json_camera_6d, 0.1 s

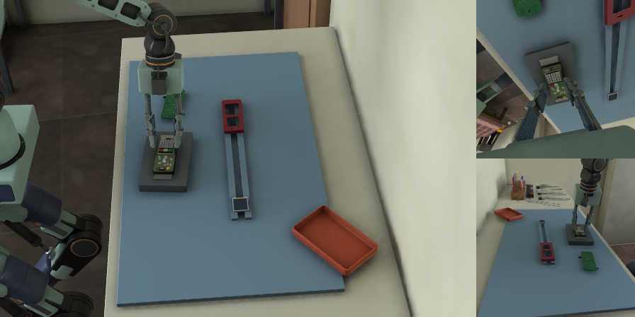R -169 -48 1831, 1 88 47, 100 1 -4, 41. Camera 1319, -2 -72 -70
{"arm": {"position": [-0.169, -0.048, 1.831], "rotation": [0.043, -0.474, 0.879, 0.999, 0.013, -0.042], "gripper": 0.041}}

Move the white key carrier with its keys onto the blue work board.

{"arm": {"position": [-0.168, -0.046, 1.833], "rotation": [0.043, -0.475, 0.879, 0.999, 0.014, -0.041], "gripper": 0.041}}
